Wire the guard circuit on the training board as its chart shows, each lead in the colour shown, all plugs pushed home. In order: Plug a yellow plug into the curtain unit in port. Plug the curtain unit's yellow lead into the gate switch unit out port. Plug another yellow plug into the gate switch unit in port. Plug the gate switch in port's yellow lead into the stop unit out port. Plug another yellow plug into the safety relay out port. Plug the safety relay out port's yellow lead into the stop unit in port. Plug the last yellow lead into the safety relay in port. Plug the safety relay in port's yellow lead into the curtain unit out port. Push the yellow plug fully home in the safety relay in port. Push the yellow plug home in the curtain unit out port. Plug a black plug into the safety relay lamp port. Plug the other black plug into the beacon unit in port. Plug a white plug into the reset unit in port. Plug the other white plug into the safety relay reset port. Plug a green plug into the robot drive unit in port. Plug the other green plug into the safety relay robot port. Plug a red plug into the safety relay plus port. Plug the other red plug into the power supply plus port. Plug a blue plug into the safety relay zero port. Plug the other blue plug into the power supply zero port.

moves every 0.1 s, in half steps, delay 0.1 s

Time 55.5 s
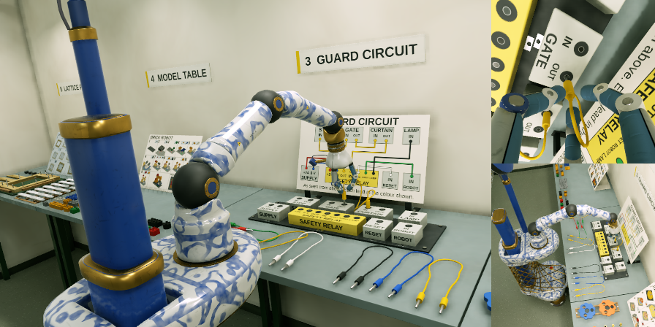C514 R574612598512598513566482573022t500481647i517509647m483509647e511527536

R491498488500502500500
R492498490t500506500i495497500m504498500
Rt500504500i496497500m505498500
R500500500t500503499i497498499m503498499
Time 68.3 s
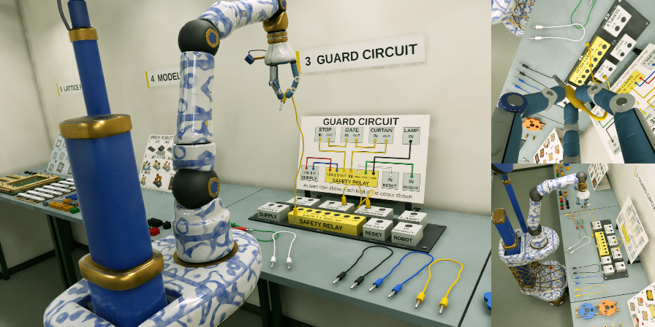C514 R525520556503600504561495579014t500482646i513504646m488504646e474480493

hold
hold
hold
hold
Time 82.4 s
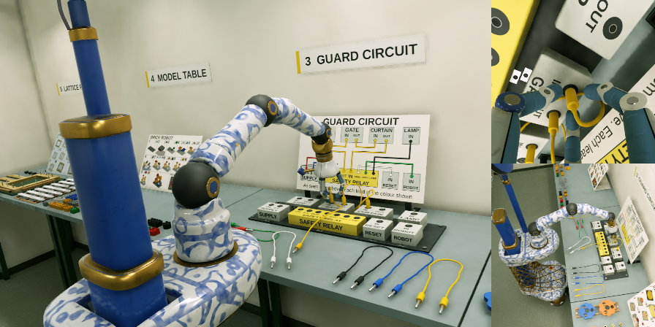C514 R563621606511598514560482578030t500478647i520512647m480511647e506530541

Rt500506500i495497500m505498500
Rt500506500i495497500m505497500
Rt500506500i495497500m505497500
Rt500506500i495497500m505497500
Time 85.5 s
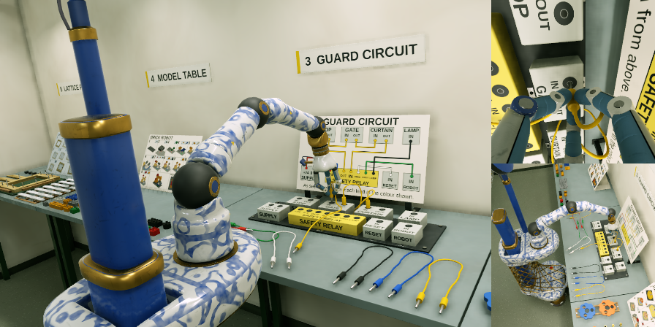C514 R563616605516599506594483530008t500489647i509505646m488508647e500531545

R500500500t500499500i501500500m500501500
Rt500499500i501501500m499501500
Rt500499499i501501499m499501499
R500500500t500497499i502502499m498501499
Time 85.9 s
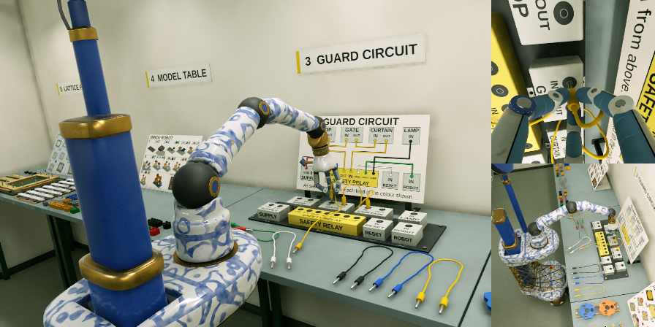C514 R563616605516599506594483530012t500487647i511506647m486509648e500531545

Rt500493499i505503499m495502499
Rt500494500i505503500m496501499
Rt500497500i503502501m499500500
Rm501499500
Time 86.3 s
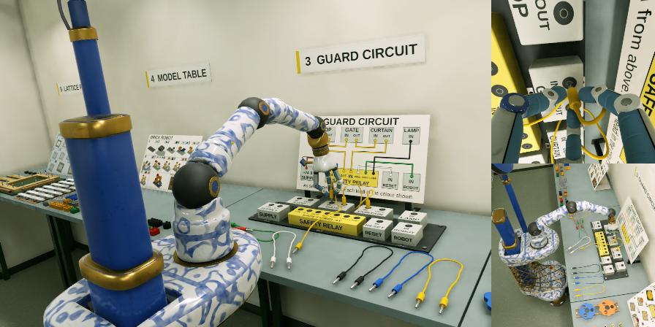C514 R563616605516599506594483530022t500481646i515509646m483511646e500531545

hold
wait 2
R500496500
R500490500
R498482500
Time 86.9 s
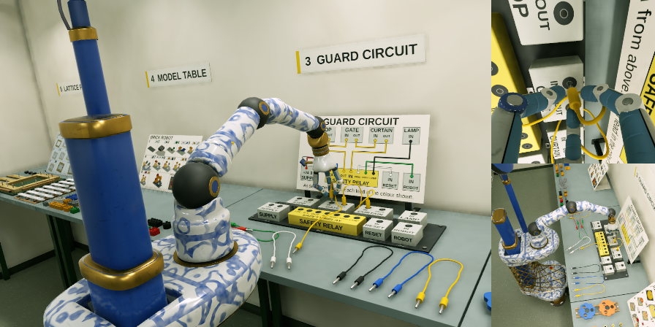C514 R563616605516599506594483530022t500481646i516509647m484510646e500531545

R496480498
R494480496
R496486498
hold
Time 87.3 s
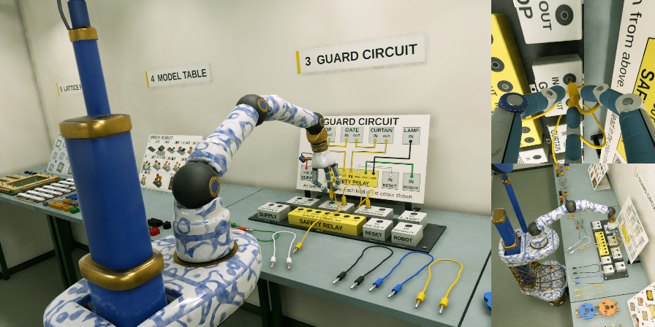C514 R562612605516599506594483530022t500481646i516509647m484510646e499528544

hold
hold
Rt500504500i496497500m504497500
R500500500498500500500
Rt500504500i495497500
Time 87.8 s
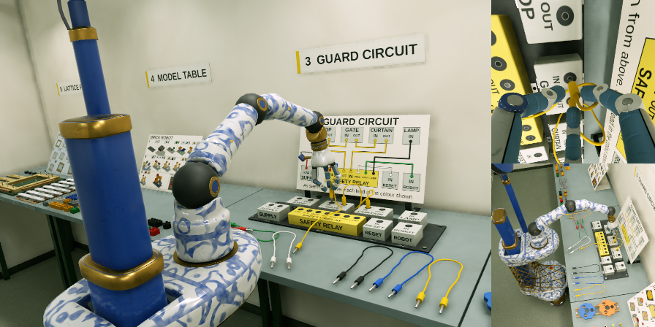C514 R562612605516599506594483530021t500482646i516509647m484509646e499528544

Rt500504500i496498500m504498500
R500500500t500504500m504498500
R500502500t500502499i496498498m503498498
R500506500t500507496i489494493m510494494
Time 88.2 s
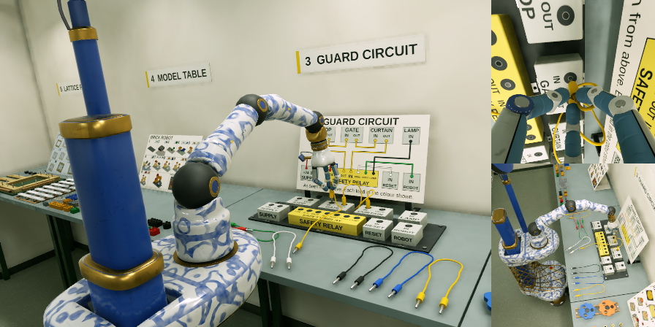C514 R562612605516599505594483530009t500487646i511506647m489506647e499529544

R500510500t500501500i498499499m502499499
R500516498t500503499i494497498m506498498
R500522498
R498526498500500500500t500503499i493498497m506498498
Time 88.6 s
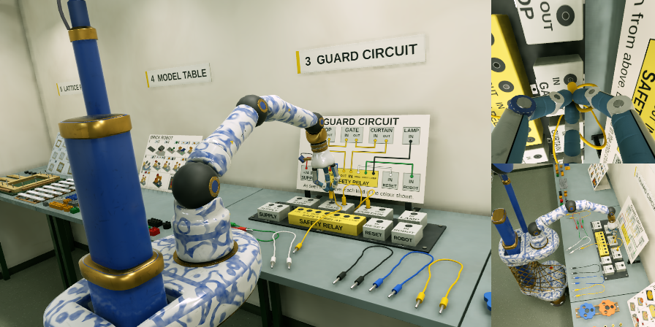C514 R562614605516599505594483530003t500491645i508503645m491504645e500530545

R500526500t500503499i492497496m508497497
R498530500t500504498i491497495m509497496
R498534498t500502499i493498497m507498497
R498524498
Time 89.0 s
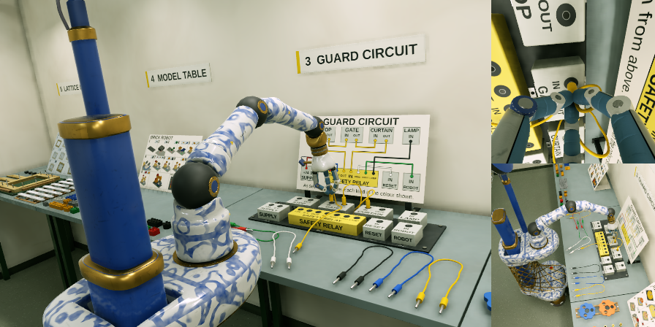C514 R563617605517598505594482530002t500492644i508503645m491503645e500531545

R498516498t500502499i493497497m508498497
Rt500503498i491496496m509497496
Rt500504498m510496495
Rt500504498i489495495m511495495
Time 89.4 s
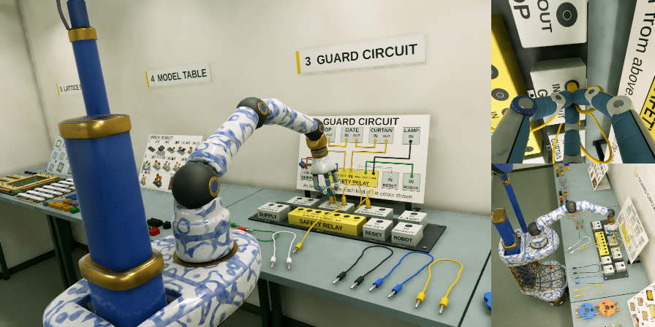C514 R563618605517598506594482530001t500493644i508503645m491503645e500531545

Rt500505498i488495494m512495494
Rt500505497i487494493m513494493
Ri488494493
Rt500502499i490496495m511496495
Rm510496495
R498512500t500498500i494499497m506499497
R498506500t500490502i504504500m497504500
R498504500t500484503i511508502m490508502
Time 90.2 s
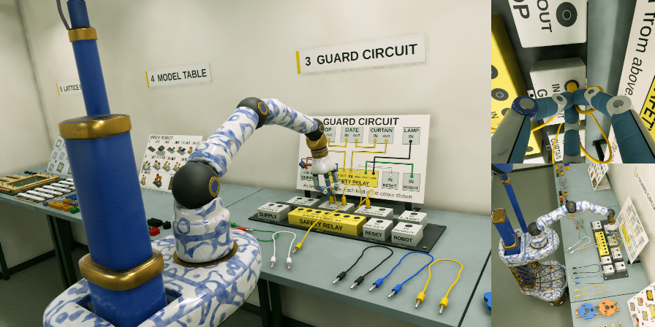C514 R563618605517598505594482530001t500493643i508503644m491503644e500532545

R498500500t500486503i512509503m489508503
R500494500m491506502
R500488498i504503501m496503501
R496468490500496502500m499501500
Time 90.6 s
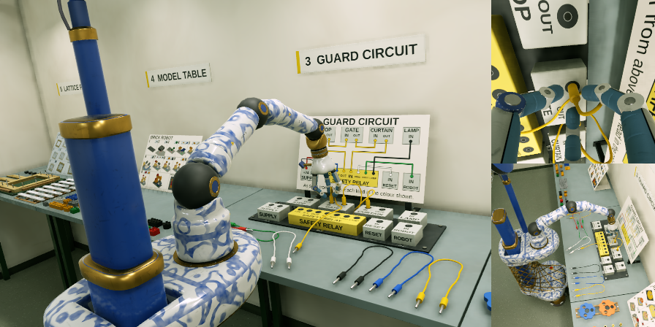C514 R562618605516599505594483530028t500478647i519511646m481511647e500532545

R489448481498492506500
R480450467496486510500
R472464455495480512500
R465478442493476514500e491450474
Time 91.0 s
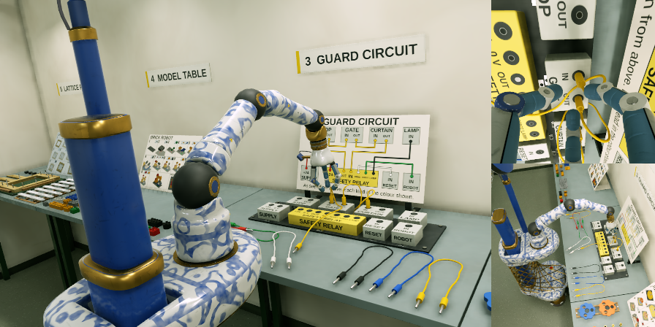C514 R559609600511599505592488538030t500477647i520512647m480512647e498520540

R461488434491472518500
R459494434489470519500
R461498434487472519500
R463504438483474521500
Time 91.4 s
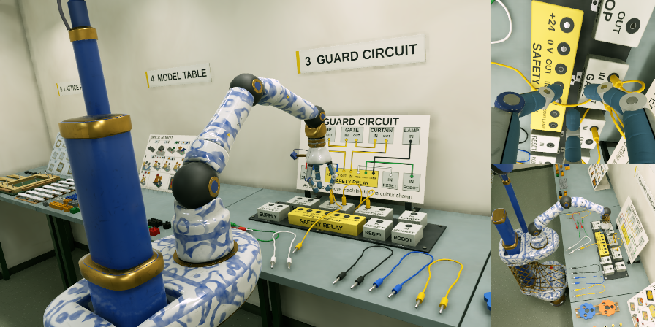C514 R552606588501600501584499555030t500477647i520512647m480512647e497513535

R467510444481476523500
R472518451479480523500
R474524457477482525500
R476528463475484525500
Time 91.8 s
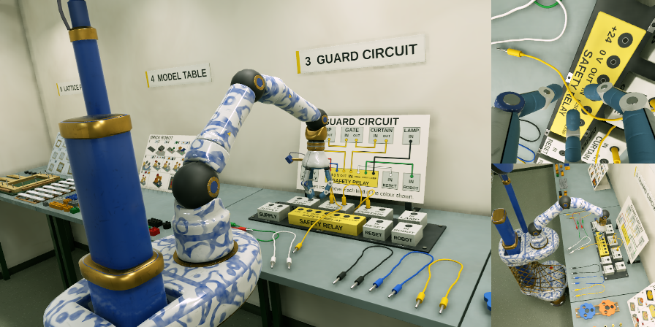C514 R544608575487598487572519567030t500477647i520512647m480512647e499512533

R480530463475486523500
R478532463475488523500
R478532465473488523500
R478532465473486521500
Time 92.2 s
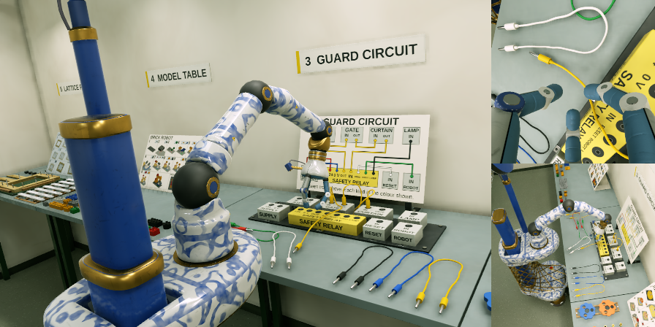C514 R538615565471589465557546568030t500477647i520512647m480512647e505524538

R478532465473486519500
R476534463473486519500
R476536461475486517500
R474538459477486515500
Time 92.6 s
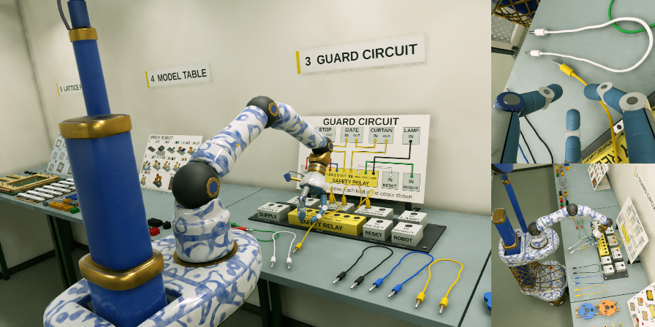C514 R533622557464575444541566562030t500477647i520512647m480512647e507535542

R474538459479486513500
R483526473486490509500
R494510490
hold
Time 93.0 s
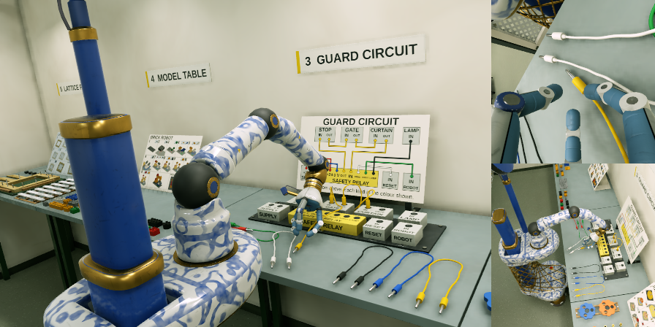C514 R529628550463564433531577556030t500477647i520512647m480512647e506540545

hold
R493506488512502491500
R487512479525502485500
R485512477527500485500
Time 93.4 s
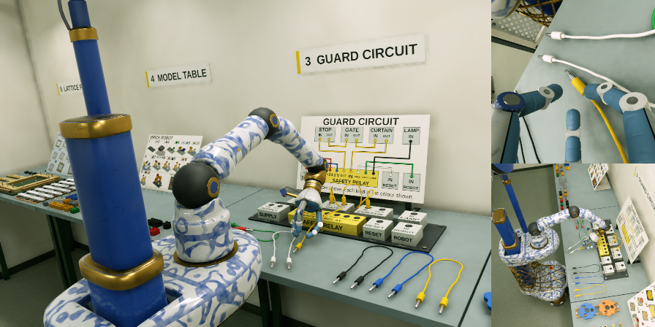C514 R528630549464567435533574559030t500477647i520512647m480512647e506537544

R487516483521500489500
R491520488512500493500
R496520492506500496500
R500520498
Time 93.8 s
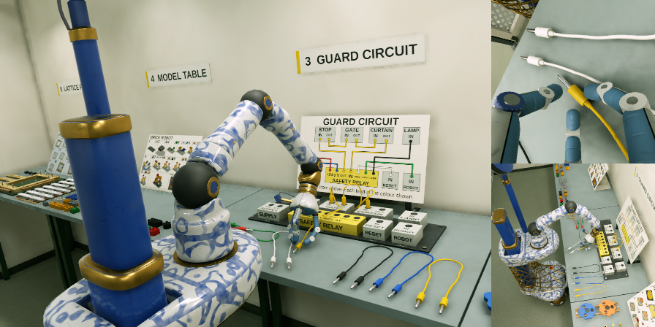C514 R526635545471579447539561569030t500477647i520512647m480512647e503526541

R500516500
hold
R498508496
Ri501505502m500505502
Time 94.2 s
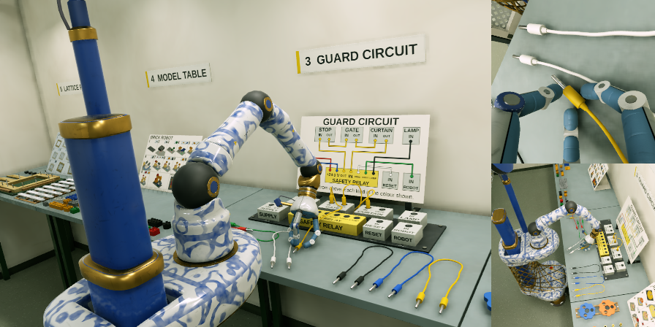C514 R526636545471580447539560570027t500477647i519508645m480508645e503527541

Ri501506502
Rt500503500i499504502m501504502
R498504498t500505500i497502502m503502502
Rt500505500
R500502498t500505500i496501501m504501501
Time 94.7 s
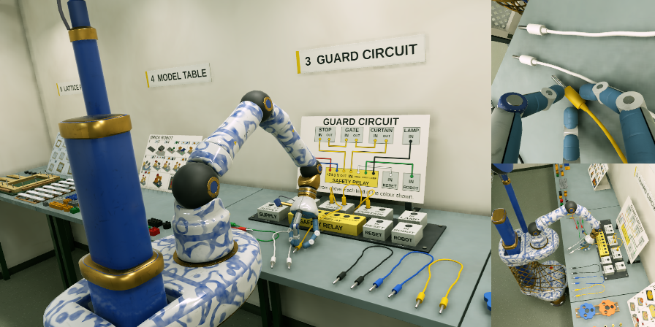C514 R526636545471580447539560570022t500481647i517507646m483507646e503527541

Rt500505500i496501501m505501501
Rt500505500i495500501m505500501
Rt500505500i495500501m505500501
Rt500502499i497501499m503501499
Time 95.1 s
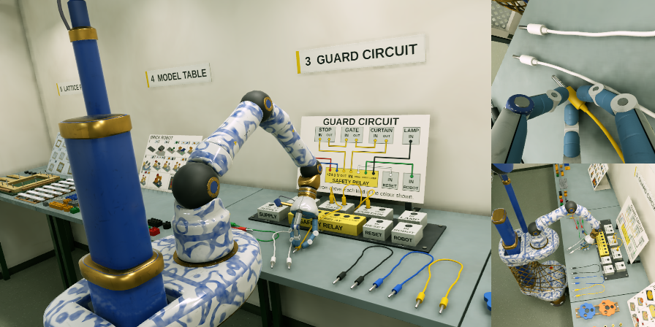C514 R526636545471580447539560570012t500487647i513505647m487505647e503527541

Rt500505497i493499496m507498496
R498504498t500508495i489496493m511496493
Rm511496494
hold
hold
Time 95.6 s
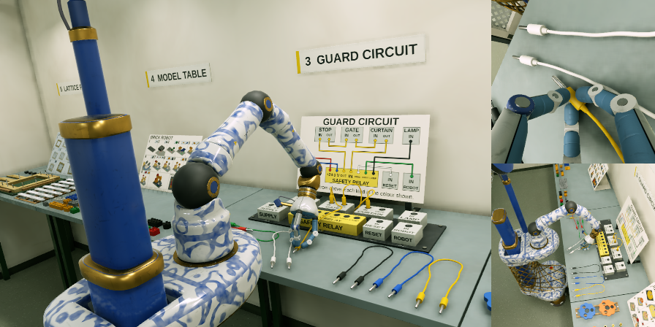C514 R526637544471580447539560570010t500488646i512505646m488505646e503527541

Rt500497499i494498497m506498497
hold
Rt500497499
Rt500496499
Rt500496500
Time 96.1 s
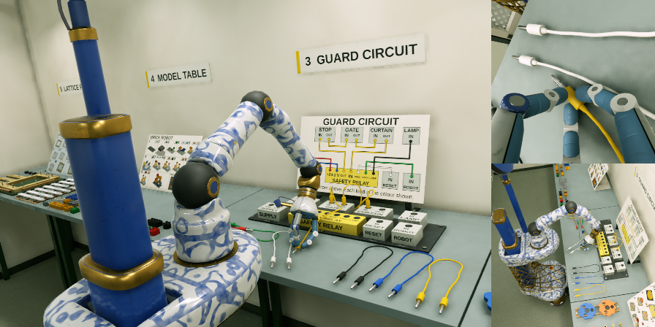C514 R526637544471580447539560570012t500484645i513504645m488504646e503527541

Rt500498501
hold
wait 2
R500492500
R500486500
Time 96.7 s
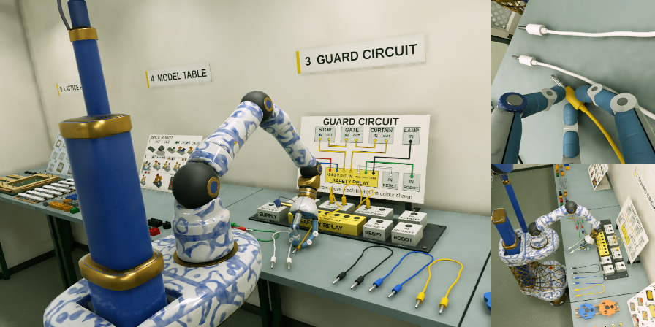C514 R526637544471580447539560570014t500481646i513504645m488504645e503527541

R500484500
R500484500
hold
hold
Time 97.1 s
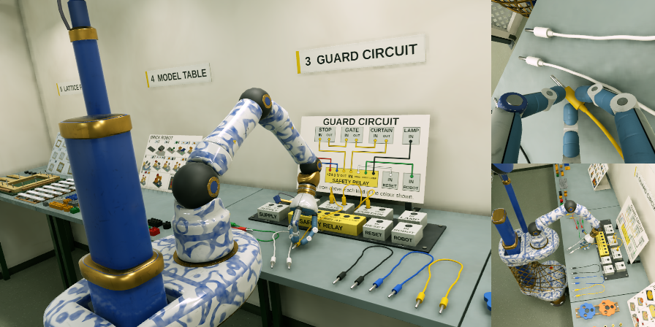C514 R525633544471580447539560570014t500481646i513504645m488504645e502524540

hold
R502484504502500500500
R502468510506500498500e486474493
R505452520510500494500
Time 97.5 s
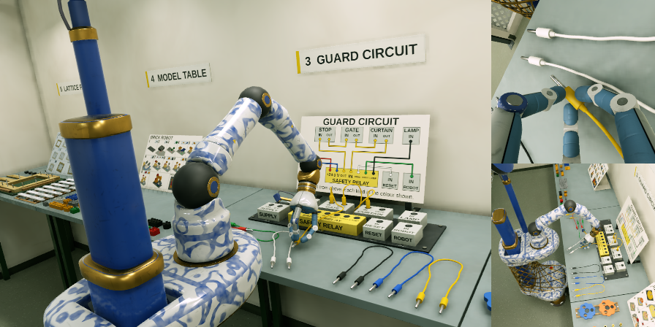C514 R526630545472581449540558571014t500481646i513504645m488504645e501522539

R507438530514500491500
R512424537519500489500
R512414543521500489500
R512408547521500489500
